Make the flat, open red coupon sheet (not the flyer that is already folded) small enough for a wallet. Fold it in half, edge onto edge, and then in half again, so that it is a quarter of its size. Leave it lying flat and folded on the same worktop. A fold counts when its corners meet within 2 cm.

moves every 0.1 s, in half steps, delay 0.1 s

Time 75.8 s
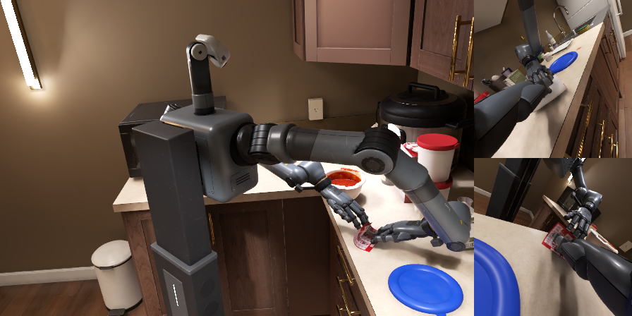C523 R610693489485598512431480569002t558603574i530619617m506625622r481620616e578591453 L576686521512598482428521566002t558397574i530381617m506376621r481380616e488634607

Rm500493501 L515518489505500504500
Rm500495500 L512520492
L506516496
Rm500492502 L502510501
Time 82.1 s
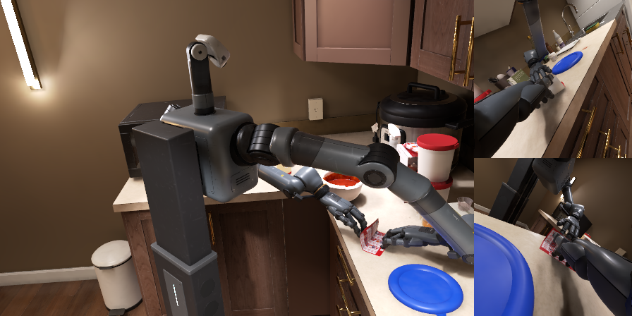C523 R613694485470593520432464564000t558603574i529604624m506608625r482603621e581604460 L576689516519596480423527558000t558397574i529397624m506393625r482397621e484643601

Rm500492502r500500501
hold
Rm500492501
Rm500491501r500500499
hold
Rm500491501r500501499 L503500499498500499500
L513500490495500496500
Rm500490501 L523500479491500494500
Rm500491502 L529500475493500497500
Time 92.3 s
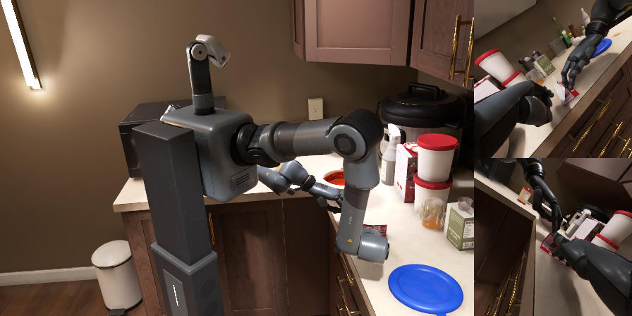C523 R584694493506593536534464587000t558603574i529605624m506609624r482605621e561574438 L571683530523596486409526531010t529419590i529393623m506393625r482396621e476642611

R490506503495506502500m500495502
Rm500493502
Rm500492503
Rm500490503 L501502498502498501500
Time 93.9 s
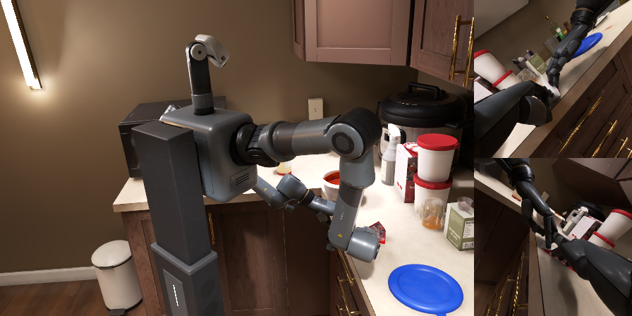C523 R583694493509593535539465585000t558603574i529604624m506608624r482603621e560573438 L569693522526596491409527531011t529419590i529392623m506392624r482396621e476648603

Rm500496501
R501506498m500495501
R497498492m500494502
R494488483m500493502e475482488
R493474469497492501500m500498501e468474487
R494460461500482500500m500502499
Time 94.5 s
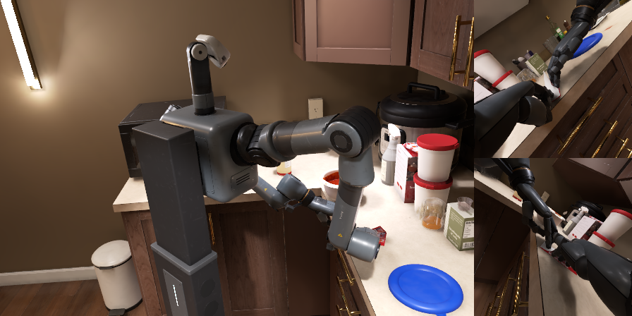C523 R582693491508594534539466586000t558603574i529603624m506605625r482603621e558572437 L569693522526596490409527531011t529419590i529392623m506390624r482396621e476648603

R498450461499474502500
R507446471499468502500
R514458486502464501500m500501500
R517474500502464501500
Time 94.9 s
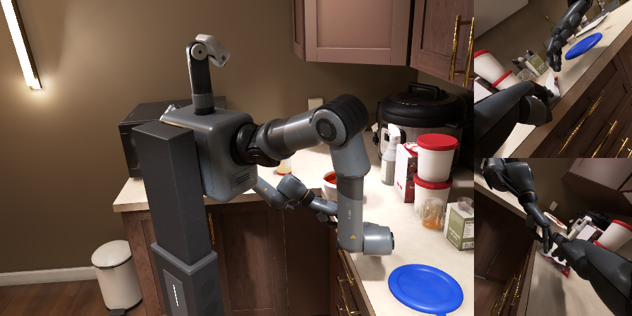C523 R582682484502594534522466592000t558603574i529603624m506606625r482603621e551564436 L569693522526596490409527531012t529419590i529392623m506390624r482396621e476648603

R520486508501464503500
R522488511502464501500 L501506503501502503500
R521490513502464501500 L501506509501514503500
R523490513502464501500 L502508516501526503500
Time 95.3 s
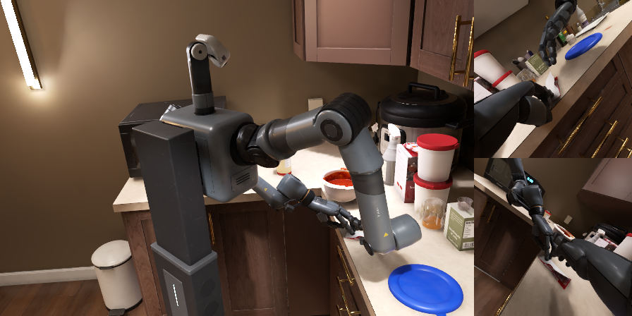C523 R585678485492594534496466594000t558603574i529603624m506607625r482603621e554565437 L569693522526596490409527532011t529419590i529392623m506390624r482396621e476648603

R523490513502464501500 L505508519500532504500
R523490513502464501500 L506506522500534504500
R525496514502464501500 L507506520500530504500
R524500516502464501500 L506506517501526503500
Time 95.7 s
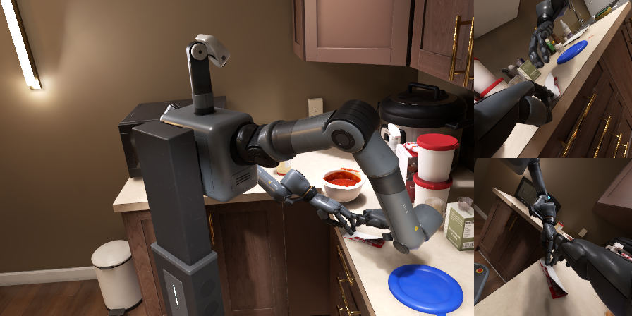C523 R590675487483593531471465589000t558603574i529603624m506607625r482603621e560570439 L570693525523596485419527551012t529419590i529392623m506389624r482396621e480639610

R523506522502464501500 L504506512501516503500
R524510527501464503500
R524512527501464503500
R522514526502466501500 L499506502
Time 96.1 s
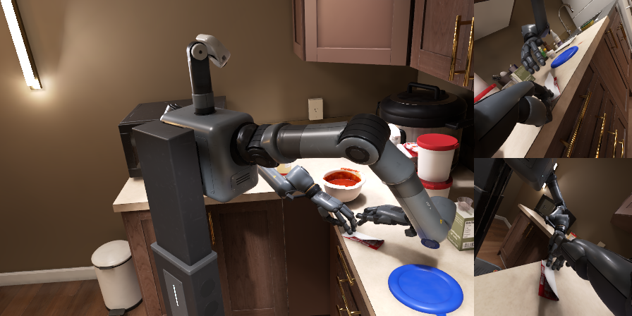C523 R595676491473593526448463577000t558603574i529603624m506607625r482603621e567580442 L571693526521596482426528561012t529419590i529392623m506389624r482396621e483632614

R521512523502468501500
R520510521502472501500
R512506513502484501500
hold
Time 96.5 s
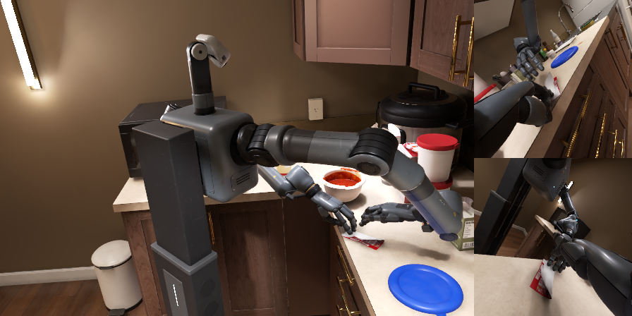C523 R599679496467592520431462561000t558603574i529603625m506607625r482603621e574590448 L571693526521596482426528561012t529419590i529392623m506389624r482396621e483632614

hold
hold
hold
hold
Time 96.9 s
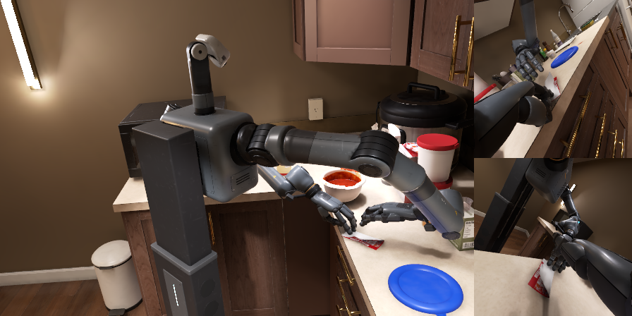C523 R599679497467592520430461560000t558603574i529603624m506607625r482603621e575591449 L571693526521596482426528561012t529419590i529392623m506389624r482396621e483632613

Ri500502499r500502500
hold
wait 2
Ri500499500
hold
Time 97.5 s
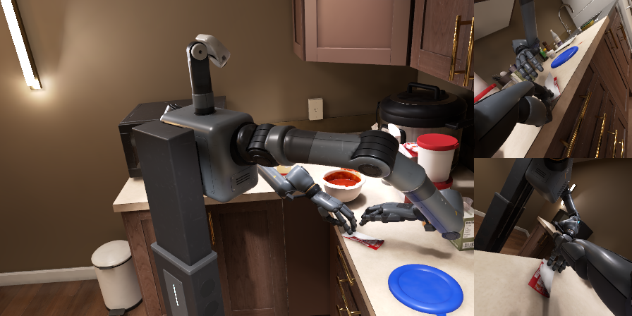C523 R599679497467592520430461560000t558603574i529604624m506607625r482605621e575591448 L571693526521596482426528561012t529419590i529392623m506389624r482396621e483632613

Ri500499501
Ri500498501
Ri500500501
Ri500502500
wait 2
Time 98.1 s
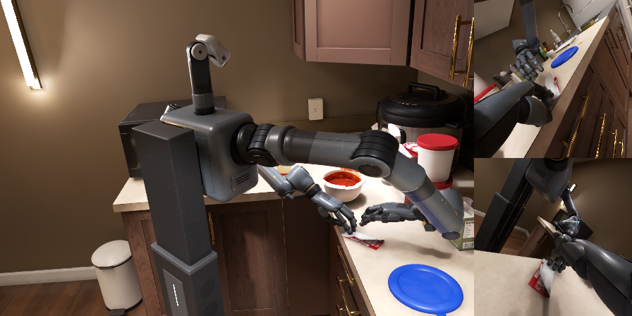C523 R599679497467592520430461560000t558603574i529604624m506607625r482605621e575591448 L571693526521596482426528561012t529419590i529392623m506389624r482396621e483632613

R499518502500506500500
R497534501500514500500
R496542500500516500500
R494542500500512500500
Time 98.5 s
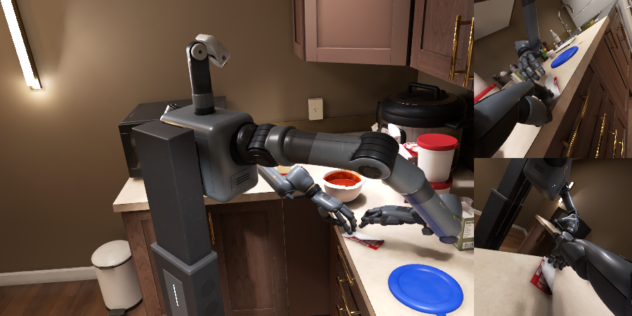C523 R599683497467592522433461563000t558603574i529605624m506607625r482605621e575593448 L571693526521596482426528561012t529419590i529392623m506389624r482396621e483632613

R493538497500506500500
R493532495
R494526493
R493522495
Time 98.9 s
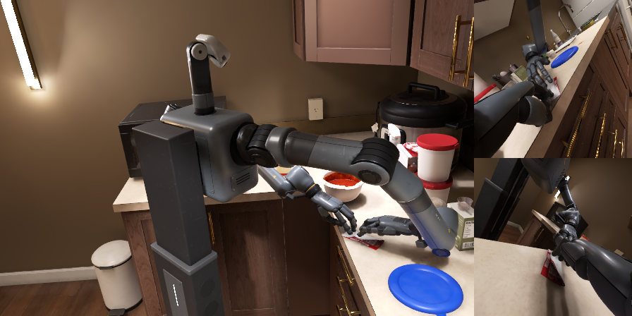C523 R598690497468592523437461567000t558603574i529605624m506607625r482605621e575596449 L571693526521596482426528561012t529419590i529392623m506389624r482396621e483632613

R497520497
R498516499
R500510500
hold
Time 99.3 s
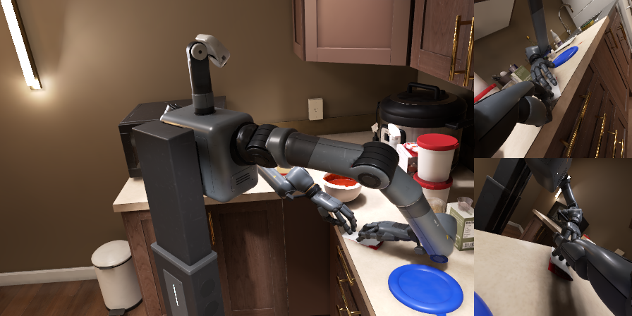C523 R597695496468592524437461567000t558603574i529605624m506609624r482605621e576599449 L571693526521596482426528561012t529419590i529392623m506389624r482396621e483632613

hold
R499502497
R500496496
R500502496
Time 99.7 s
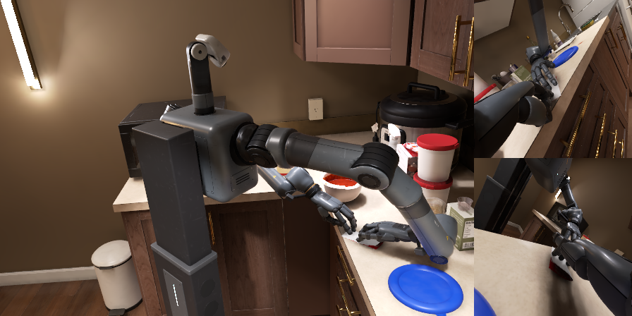C523 R597695496468592525437460567000t558603574i529606623m506609624r482605621e576599449 L571693526521596482426528561012t529419590i529392623m506389624r482396621e483632613

R501510498
hold
hold
hold
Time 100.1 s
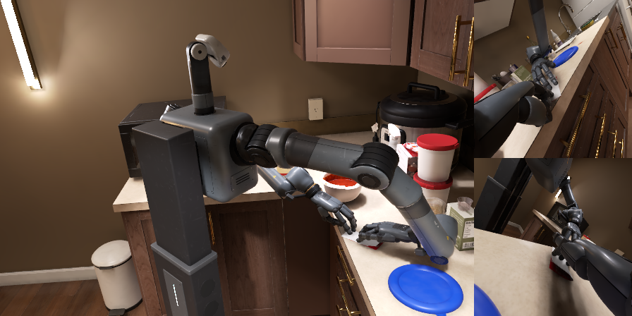C523 R597695495468592525437460567000t558603574i529606623m506610624r482606620e576599449 L571693526521596482426528561012t529419590i529392623m506389624r482396621e483632613

L499492504
L491480505500498500500
L471474512494494493500
L448480516491490486500
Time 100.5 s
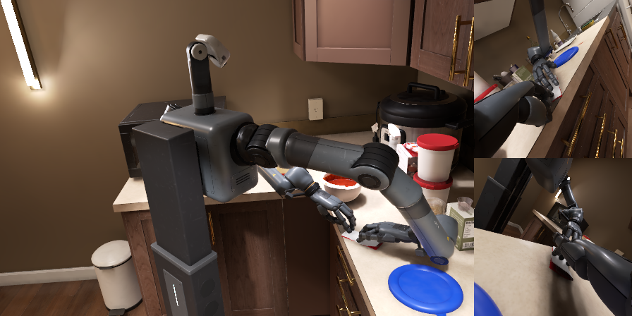C523 R597695495468591525437460566000t558603574i529606623m506610624r482606620e576599449 L570691527521596482425528560010t529419590i529392623m506393625r482396621e483631615

L429500504490484483500
R497506501 L420518485490480483500
R493506508496488499500 L421526477491480484500e368598448
R488506515496476499500 L430530476493482486500
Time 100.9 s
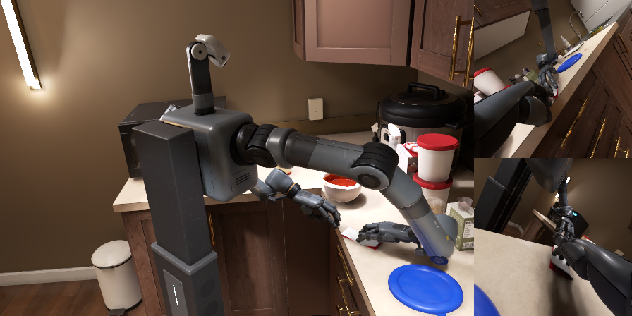C523 R597695495468592525437460566000t558603574i529606623m506610624r482606620e576599449 L556690528534591478423541549010t529419590i529392623m506393625r482396621e459649614

R485506522496470499500 L464540483495488491500
R481506525496470499500 L494550487496496494500
R482506523498472499500 L508550490498500495500
R486506520498474499500 L509540493
